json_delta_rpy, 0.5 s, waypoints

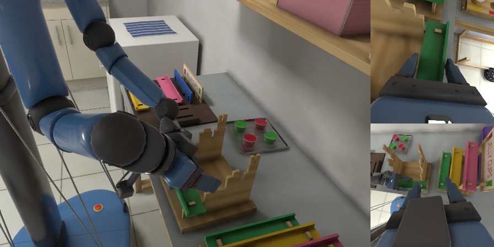R 423 -468 320, 66 29 -70, 41 -91 0, 64. L 428 -273 76, 13 -67 -73, -98 -18 -1, 69. Base. Camera 300 -854 738, 17 78 -60, 98 -18 5

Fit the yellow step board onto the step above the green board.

{"right": {"position": {"x": 0.2, "y": -0.1, "z": -0.3}}, "left": {"position": {"x": -14.5, "y": 46.9, "z": 57.4}, "rotation": {"roll": 0.6, "pitch": -0.1, "yaw": 0.0}}}
